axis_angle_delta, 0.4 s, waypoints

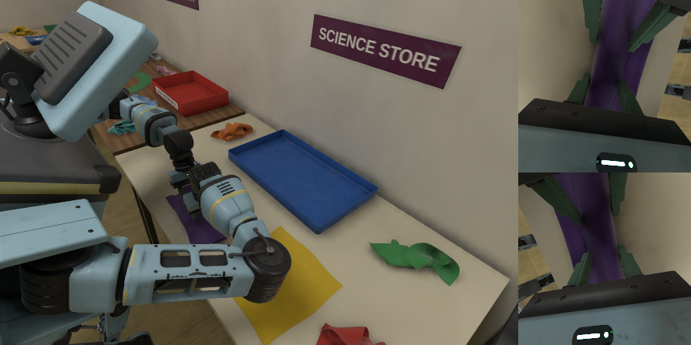R 430 -39 28, 5 31 -95, 99 -14 1, 48. L 440 32 27, -5 -31 -95, -99 15 0, 49. Base. Camera 125 -643 714, 53 58 -62, 75 -66 2

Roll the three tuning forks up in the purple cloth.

right position: 0.0 0.0 -0.9; rotation: -0.46 0.87 -0.15 0.3
left position: 0.0 0.0 -0.8; rotation: 0.86 -0.44 0.28 0.3; gripper: 4.8
